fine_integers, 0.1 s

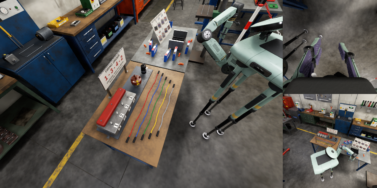R 540 -181 242, 0 0 -100, 50 -87 0, 46. Base. Camera -224 1016 947, 54 -18 -82, -40 -91 -7
54011,-18130,24237,30347,8123,-34,4581,0,0,0

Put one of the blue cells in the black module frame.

53991,-18104,24246,30351,8126,-20,4582,5096,-3385,1245
